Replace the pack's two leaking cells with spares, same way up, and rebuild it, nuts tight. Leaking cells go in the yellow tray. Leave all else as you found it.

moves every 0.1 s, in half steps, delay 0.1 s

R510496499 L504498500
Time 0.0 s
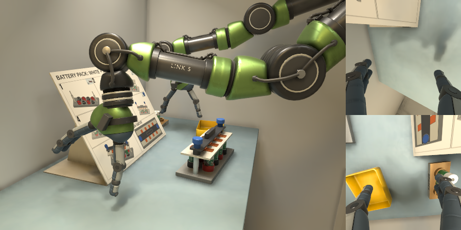C514 R513562515500600500407500536126t500425646i512574647m488574647e577475504 L459562386452588501582545464126t500575645i512426647m488426647e558508386

R510490499e499492502 L504492500
R510480499e499480502 L504480500e495478501
R507462500e499462502 L502462501e495460501
R510444499e502458501 L502446501e495450501
R510428499e497440501 L502430501e495440501
R510426499e499436502 L504430500e495436501
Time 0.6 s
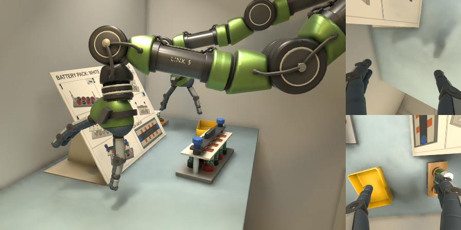C514 R513556515500600500407500536126t500425646i512574647m488574647e577470504 L459556386452588501582545464126t500575645i512426647m488426647e558502386

R510430499e497432501 L504432500e495434501
R510434499e497434501 L504436500e495434501
R510434499e497434501 L502436501e495434501
R510436499e499436502 L502440501e495434501
R510446499e497434501 L502448501e495434501
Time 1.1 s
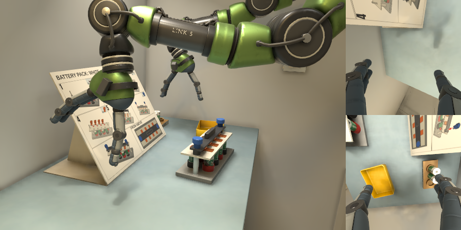C514 R513543515501600500407501536126t500425646i512574647m488574647e577457504 L459543386452588501582545464126t500575645i512426647m488426647e558489386

R512462500e497450501 L504464500e495452501
Re497468501 L504480500
hold
hold
R507496500
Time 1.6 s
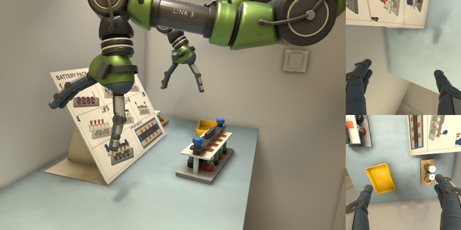C514 R513538515500600500407500536126t500425646i512574647m488574647e577451504 L459538386452588501582545464126t500575645i512426647m488426647e558484386

hold
hold
B499500500
B491503501
B477507502
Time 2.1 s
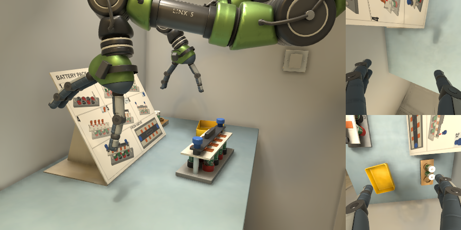C514 R513538515500600500407500536126t500425646i512574647m488574647e577450503 L459538386452588501582545464126t500575645i512426647m488426647e560484385

B462512503
B451515504
B445517505
B444518505
B449516504
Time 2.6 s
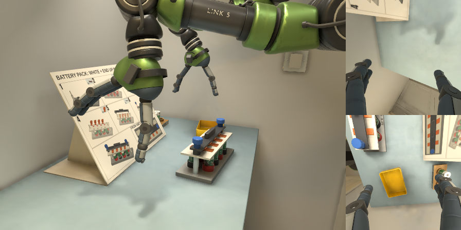C514 R530538498500600500406500535126t500425646i512574647m488574647e596451486 L479537368452588500582545465126t500575645i512426647m488426647e581484368

B459513503
B472509503
B487504501
hold
hold
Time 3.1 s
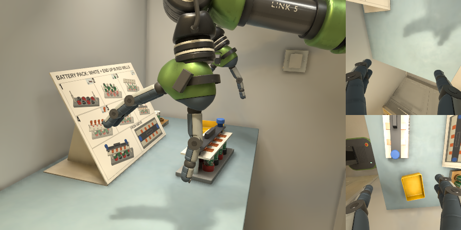C514 R544537486500600500406500534126t500425646i512574647m488574647e606450478 L493537356452588500582545466126t500575645i512426647m488426647e590483360

hold
hold
hold
hold
hold
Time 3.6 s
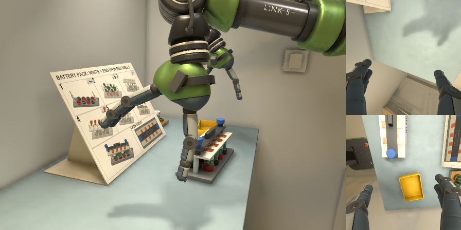C514 R543538487500600500406500534126t500425646i512574647m488574647e606451477 L492537357452588500583545466126t500575645i512426647m488426647e591484359

hold
hold
hold
hold
hold
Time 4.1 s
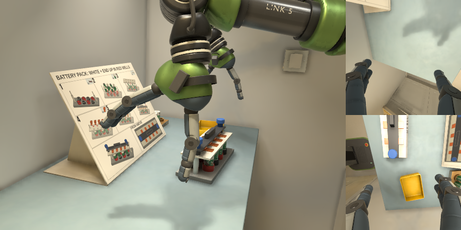C514 R543538487500600500406500534126t500425646i512574647m488574647e606450477 L491538357452588500583545466126t500575645i512426647m488426647e591484359

hold
R508498495501516503500t500507500i500493500m500493500 L513500513496510500500t500492500i500508500m500508500
R501502494502532504500t500512500i500488500m500488500 L523504528489522498500t500488500i500512500m500512500
R492510490504556505500i500489500m500489500 L538512553476552497500t500488500i500512500m500512500
R484514488506574506500t500511499i500490499m500490499 L553514571463580496500t500489500i500511500m500511500
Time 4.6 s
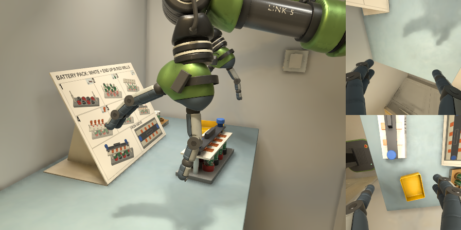C514 R542538486499600501410499543114t500434646i512565647m488565647e607453478 L494538359453588501580543459114t500566646i512435647m488435647e594486361

R477518484506598506500t500511500i500489500m500489500e504506509 L565518586451604492500t500489500i500511500m500511500
R474518482504616505500t500511500i500489500m500489500e519538507 L571518591445616491500t500489500i500511500m500511500
R472518481502628504500t500512500i500488500m500488500 L575518593444622488500t500489500i500511500m500511500
R470520480499634502500t500511500i500489500m500489500 L577518593447626487500t500489500i500511500m500511500
R467520481497636501500t500511500i500489500m500489500 L577518593450628486500t500489500i500511500m500511500
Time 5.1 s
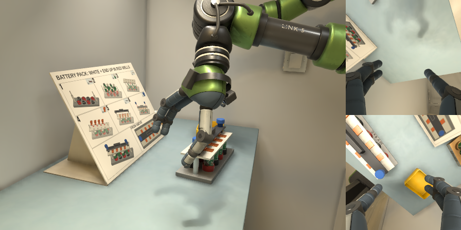C514 R536543483499600506460494592082t500450646i512549647m488549647e611460478 L506542376460592503530516406083t500550646i512451647m488451647e609495370

R464520479496636500500t500512500i500488500m500488500 L579518594451628485500t500489500i500511500m500511500
R464520479495636501500t500512500i500488500m500488500 L578516595454628484500t500489500i500512500m500512500
R462520477495634504500t500512500i500488500m500488500 L578516595457628482500t500488500i500512500m500512500
R462520477495630504500i500492500m500492500 L576516594462630482500t500488500i500512500m500512500
R460518476496620507500t500512497i500491498m500491498 L576518594465630481500t500488497i500509498m500509498
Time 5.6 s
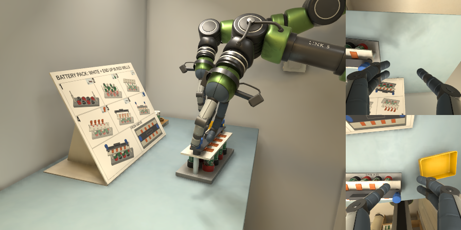C514 R528547479505600502550496586049t500467646i512533647m488533647e618471476 L521546395475597502445488418050t500534646i512467647m488467647e625502371

R464516479497594505500t500503500i500497500m500497500 L576518592468626483500t500497500i500503500m500503500
R469514482499564506500t500510497i500492498m500492498 L572518590474618485500t500490497i500508498m500508498
R481510489501534503500t500523492i500481495m500481495 L562514576481590489500t500479492i500517495m500517495
R490504494t500504500i500497500m500497500 L548512561489560491500t500495499i500504499m500504499
Rt500493503i500504502m500504502 L531506537496532495500t500508503i500495502m500495502
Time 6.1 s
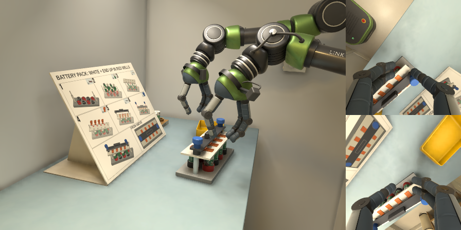C514 R522551475503600498587498549016t500485641i512518644m488518644e619472472 L535549413486599498402486485016t500515641i512482644m488482644e633504371

Lt500514505
hold
hold
hold
hold
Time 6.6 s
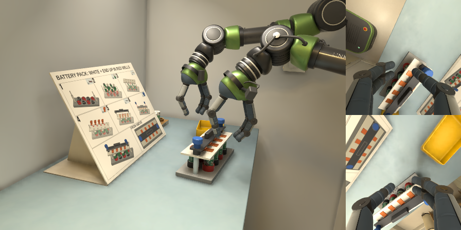C514 R521551475503600498588498548035t500473646i512526647m488526647e618472472 L538550417488599498401488494036t500527645i512474647m488474647e634505370

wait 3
R507496500
hold
R507496500
hold
hold
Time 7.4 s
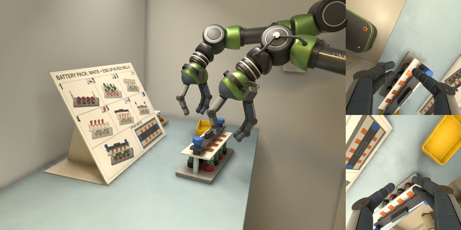C514 R522550475503600499588498548035t500473646i512526647m488526647e619473472 L538550417488599498401488494036t500527645i512474647m488474647e634505370

hold
R515494495t500501500i500499500m500499500 L492492502499500497500t500498500i500502500m500502500
R529492490502500497500 L474488505500500493500t500494499i500505499m500505499
R559486479507500488500 L443482510501500479500t500497499i500503499m500503499
R585482471512500479500 L417482514500500465500t500501500i500500499m500500499
R599488466515500479500 L406490516502500457500i500498500m500498500
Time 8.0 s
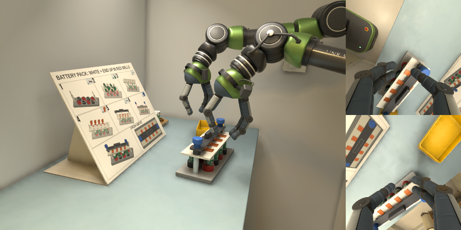C514 R527549474506600500588495548034t500474646i512525647m488525647e626480470 L533549418494600498400494494029t500523645i512477646m488477646e624501375

R598500465516500481500 L412502515504500458500
R575516472 L437518512505500468500
R549530480 L465528505
R527536490 L487534502
R514536497 L500534500
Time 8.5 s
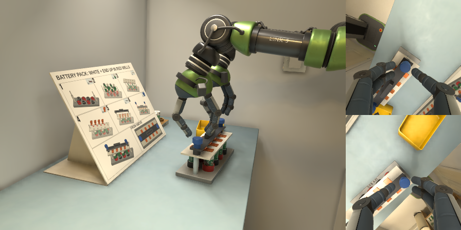C514 R542551468515599508587483547034t500474646i512525647m488525647e636490465 L519552420518598500402518494033t500526645i512475646m488475646e604490382

R507526500 L502524501
hold
hold
hold
hold
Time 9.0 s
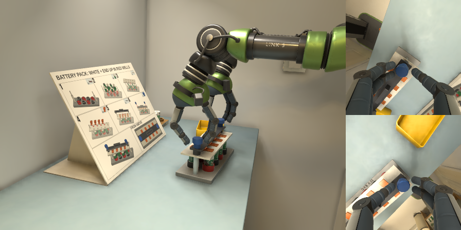C514 R543556468516598508587482547034t500474646i512525647m488525647e636490465 L518556420517598501402517494033t500526645i512475646m488475646e604489382

hold
hold
R500498500500496500500t500505500i500495500m500495500 L503498499500494500500t500496500i500504500m500504500
R497498501500490500500 L504500498500490500500
R497498501500484500500t500505500i500495500m500495500 L504500498500484500500t500496500
R500498500500476500500t500505500i500495500m500495500 L504500498500476500500t500496500i500504500m500504500
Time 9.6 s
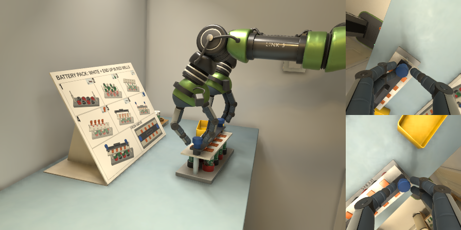C514 R542556468515598509584482551025t500479646i512521647m488521647e635489465 L519556420517598502402517490026t500522645i512479646m488479646e604489382

R504498498500452500500t500505500i500495500m500495500 L504498498500450500500t500496500i500504500m500504500
R505498499500422500500t500505500i500495500m500495500 L504496498500420500500t500496500
R507498497500388500500t500501500i500494500m500500499 L505496496500388500500t500496500i500504500m500504500
R507498497500364500500t500505498i500496499m500497499 L505498496500364500500t500501500i500504500m500504500
R508498498500350500500t500511495i500494497m500493497 L505498496500350500500i500499500m500504500
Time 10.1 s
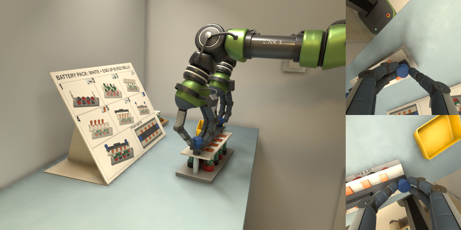C514 R543556468508598517545481587019t500481646i512516647m488518647e632487466 L519556420514598511422518440020t500520646i512483646m488482647e602487384

R507498500498344499500t500515494i500491496m500490497 L507498497497344501500t500495498i500502499m500502499
R507498500498342499500 L507496497497342501500t500489496i500504498m500505498
R508496502498340499500 L507496497498342499500t500485495i500509497m500508497
R507496504498340499500i500492497 L507496500498342499500
R507496504498340499500 L506496501498342499500m500509497
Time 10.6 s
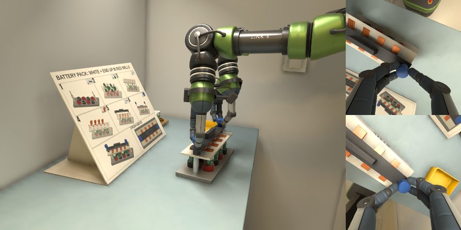C514 R543556468489598515444481580017t500482645i512515646m488516646e624480467 L520556419496598518517519403017t500518645i512484646m488483646e595480388

R504496505499342497500 L505496503498340499500t500488496
R503496507501342498500 L505496503498340499500
R503498507501342498500 L504496505501340498500
R501498505503340499500 L504496505501342498500
R501498505503340499500 L502496504503342499500
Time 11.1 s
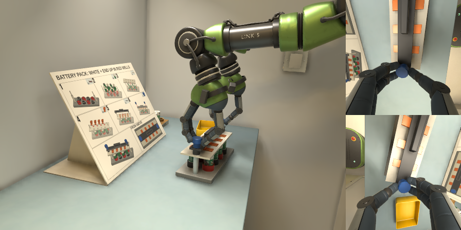C514 R544556469482598496403482487017t500482645i512515646m488516646e620475464 L520556420483598504594518471017t500518645i512484646m488484646e589476387

R500498504504340500500 L501496505503342499500
R497496505503340502500 L500496504502340501500
R495496504503340502500 L498496503502340501500
R493496503503340502500 L498496503503340502500
R495496501503340502500 L496496502503340502500
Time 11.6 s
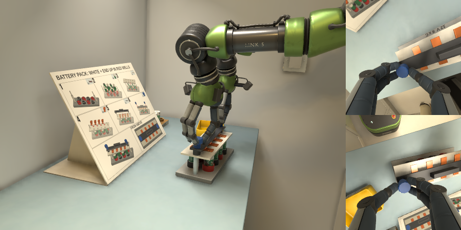C514 R543556469495598482467481407017t500482645i512515646m488516646e626481462 L520556421488598485569519570017t500518645i512484646m488484646e593481383

R496496500502340504500 L496496502503338502500
R495496497502340504500 L496496500503338502500
R496496495502340504500 L496496500502340504500
R496496495502344504500 L497496498501344505500
R498496496500360504500 L497496498501360505500
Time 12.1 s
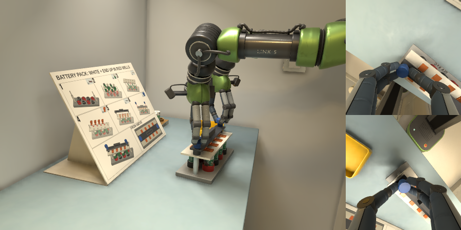C514 R543555469514598487567481429017t500482645i512515646m488516646e634488462 L519556421508598482469519593017t500518645i512484646m488484646e601488380

R498498496500384504500 L497496498501384505500
R499498497500424504500 L498496499501424505500
hold
L500496500501484503500
hold
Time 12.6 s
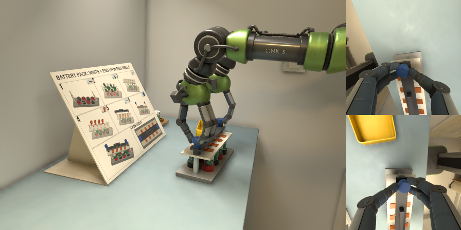C514 R542556469517598496594482473016t500482645i512516646m488517646e636490463 L519556420514598489426518565017t500518645i512484646m488484646e604490380

R501496498499498502500
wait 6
L503494499
hold
hold
hold
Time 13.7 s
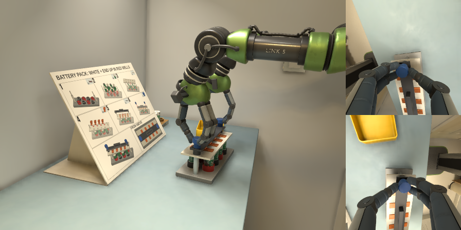C514 R542555469517598495595482473016t500483645i512516646m488517647e636490463 L519556421514598489425518564017t500517645i512483646m488483646e604490380

R503498499500504500500t500506498i500495499m500495499 L503494499500504500500t500494498i500505498m500505498
R503498499500512500500t500499500i500499500m500499500 L502496501500512500500t500501500i500501500m500501500
R503498499500532500500t500498500i500501500m500501500 L502496501500532500500t500502500i500498500m500498500
R504498500500556500500t500497500i500503500m500503500 L503496502500554500500t500503500i500497500m500497500
R504498500500590500500t500497500i500504500m500504500 L504496500500588500500t500504500i500497500m500496500
R505500503500618500500t500496500i500506500m500504500 L507498500500618500500i500497500
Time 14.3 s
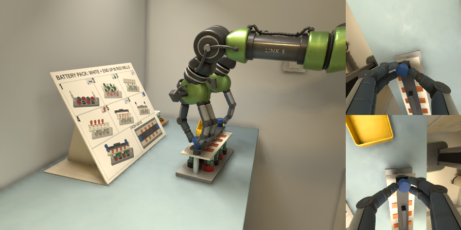C514 R542555469516598492588482456022t500480645i512518647m488519647e635489463 L519555421511598486439518577022t500520645i512481646m488481647e603489380

R507500504501638498500t500496500 L507500500500638500500m500497500
R507498504503646499500i500503500 L509500501502648501500i500498500
R505496503503650499500t500499500 L506498501503650499500t500501500
R506498501503650499500 L507498500503652499500i500499500m500499500
R506496501502652501500 L507496500501650498500
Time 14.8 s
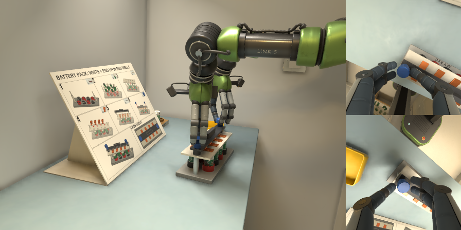C514 R543555469503598482515481403030t500476645i512523647m488522647e629484461 L520555420495598482527519594028t500523645i512478647m488478647e597485381

R506498501503652499500 L507496500501650498500
R507498500501652498500 L505496499501650498500
R507496500501650498500 L507496497501652498500
R508496498501650498500 L507498497499652497500
R508496498501650498500 L507498497498650499500
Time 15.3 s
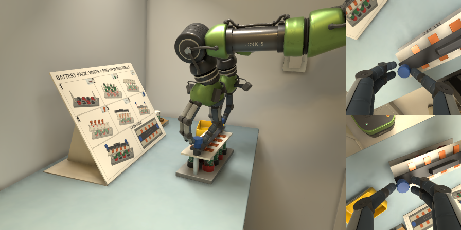C514 R543556469486598489423482439030t500476645i512523647m488522647e622477463 L520555420482598496595518524029t500524645i512478647m488477647e591478385

R508496498498650499500 L505496496498650499500
R505496499498650499500 L505496496498650499500
R504496498498650499500 L503494495498650499500
R504498498498652499500 L502496497498652499500
R504498498498652499500 L500498496498652499500
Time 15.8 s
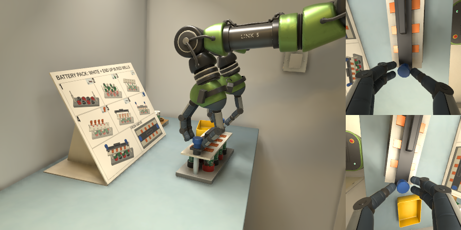C514 R543555468483598507408481535030t500476645i512523647m488522647e621476466 L519555420487598513569519430030t500524645i512478647m488477647e591477388

R503498495498652499500 L502498497498652499500
R502496497498650499500m500501500 L501498498497650501500
R502498497498650499500 L501496498499650502500
R501498498499650502500 L500498500499650502500
R501498498499652502500 L500498500499652502500
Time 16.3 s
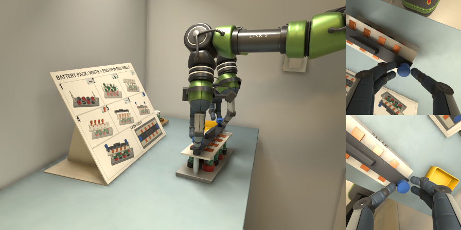C514 R543555468498598518484482597030t500476645i512523647m488523647e628483467 L519555420505598518474519405030t500524645i512478647m488477647e598483387

R500498500499652502500 L500498500499652502500
R500498500499648502500 L500498500499648502500
R498498499499632502500 L500498500501632503500
R498498499498608503500 L499498502501608503500
R500498500499572502500 L500498500501572503500
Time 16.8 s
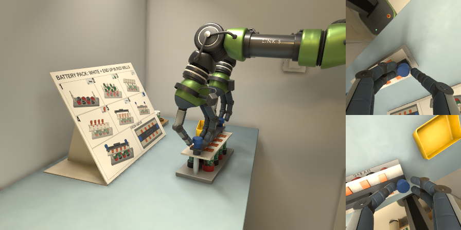C514 R542555469514598512573481566030t500476645i512523647m488523647e634488466 L519555420518598505406519471030t500524645i512478647m488477647e603489383

hold
hold
L503498499
R503498499
hold
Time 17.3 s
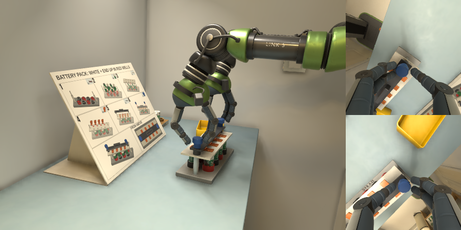C514 R542555468516598508587482547030t500476645i512523647m488523647e635489465 L519555420518598501402518494030t500524645i512478647m488477647e604489382

R503498499502498501500t500505500i500494500m500494500 L503498499500498500500t500496500i500505500m500505500
R504498498502492501500 L504498498500492500500
R504498498500474500500t500505500m500494500 L504498498500474500500t500496500i500505500m500505500
R505498499500448500500t500505500i500494500m500494500 L504498498500448500500t500496500i500505500m500506500
R505498499500414500500t500502500i500494500m500494500 L504498498500414500500t500496500i500505500m500506500
R507498497500380500500i500498499m500498499 L505498496500380500500t500501500i500501500m500501500
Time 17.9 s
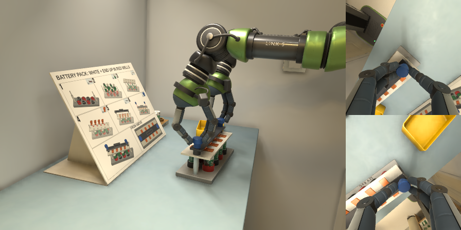C514 R543555468513598513573482565019t500480646i512517647m488516647e634488466 L519555420517598506406518471019t500519646i512483647m488483647e603489383

R507500497498356499500t500505498i500497498m500497498 L505498496500356500500t500497499i500502499m500503499
R507500497498344499500t500510496i500495497m500495497 L505498496497344501500t500492497i500504498m500505497
R507498500498340499500t500511495i500493497m500493497 L507498497497340501500t500489496i500506498m500507497
R507498500497338501500 L507498497497338501500i500506498
R508496502498338499500t500509497 L508496498498338499500i500507498
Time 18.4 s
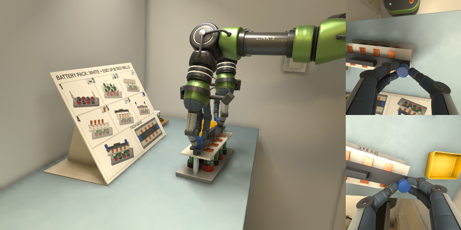C514 R543556468496598518481481596017t500482645i512516646m488516646e627483467 L519555419504598518477519405017t500519645i512484646m488484646e598483387

R507496504498338499500 L507496500498338499500
R505496503499338497500 L508496502499338497500
R504496505499338497500 L508496502499338497500
R504496505501338498500 L507496504501338498500
R504496505501338498500 L505496503501338498500
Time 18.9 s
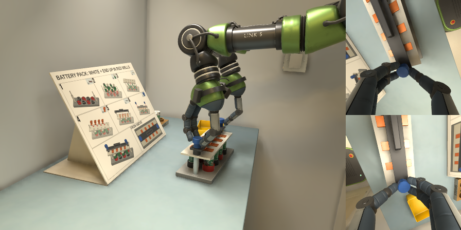C514 R543555469482598504405482525017t500481645i512516646m488515646e621476465 L520555420485598511576518437017t500519645i512485646m488484646e591477388

R501496505503338499500 L504496505501338498500
R501496505503338499500 L503496507501338498500
R500496504503338499500 L501496505503336499500
R498496503503336502500 L501496505503336499500
R498496503503336502500 L500496504504336500500
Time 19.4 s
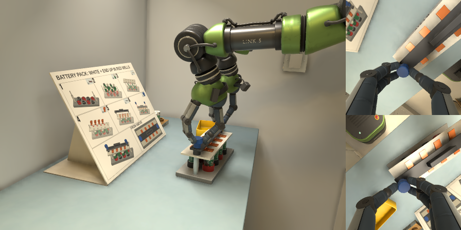C514 R543555469489598485436481426017t500481645i512516646m488515646e623479462 L520555420484598491589519541017t500519645i512485646m488485646e592479384

R497496501503336502500 L498498503504336500500
R497496501503336502500 L498496503503336502500
R496498500502336504500 L496496502503336502500
R497498498502336504500 L497498501502338504500
R498496496502338504500 L496498500502338504500
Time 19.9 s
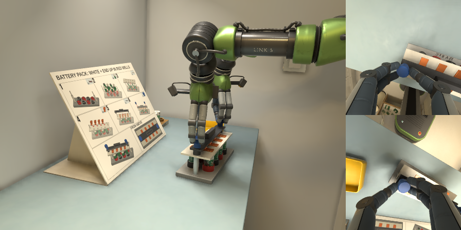C514 R543555469509598483539480410017t500481645i512516646m488515646e631486462 L520555421501598481502519598017t500519645i512485646m488485646e599486380

R498496496501348505500 L496496500502348504500
R498498496500368504500 L497498498502366504500
R498498499500402504500 L498496499502402504500
R498498499500442504500 L498498499501442505500
hold
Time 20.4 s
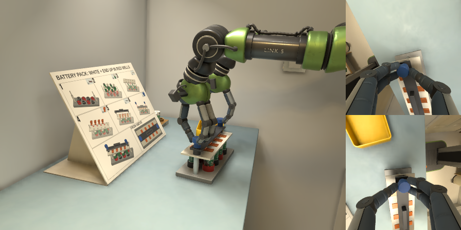C514 R542555469518598495593481469017t500482645i512516646m488516646e636490463 L519555420514598488428518567017t500519645i512485646m488485646e604490380

hold
hold
hold
R503496499500504500500t500507498i500495499m500495499 L500498500500504500500t500493498i500505498m500505499
R503496499500512500500t500502499i500498499m500498499 L502498501500512500500t500498499i500502499m500502499
R502498501500530500500t500499500i500501500m500501500 L503498499500530500500t500501500i500499500m500499500
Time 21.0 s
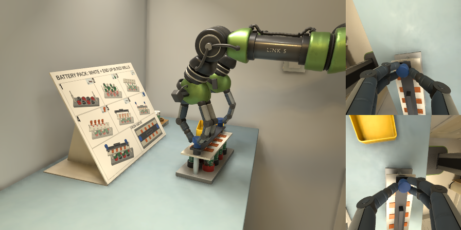C514 R542555469517598495594482472017t500482645i512516646m488516647e636490463 L519555420513598488426518565018t500518645i512484647m488484647e604490380

R503498502500554500500t500498500i500502500m500502500 L504498500500554500500t500503500i500498500m500498500
R503498502500588500500t500497500i500503500m500503500 L504498500500588500500t500504500i500497500m500497500
R506498501500618500500t500496500i500504500m500503500 L506498501500618500500t500504500i500497500m500496500
R506498501500638500500 L506498501500638500500
R505498503502648501500i500503500m500503500 L506498501503648499500t500501500i500496500m500496500
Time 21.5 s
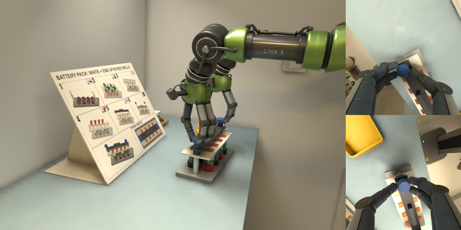C514 R543555469513598486569481430025t500478645i512520646m488520647e634488462 L519555420506598482467519593026t500523645i512480647m488480647e601488380

R505496503503650499500 L506496501503650499500
R505498503503650499500m500502500 L507496500503652499500
R506498501503650499500i500501500 L507496500501652498500
R507498500503652499500 L508498498501652498500t500500501
R507498500501652498500 L505496499501650498500
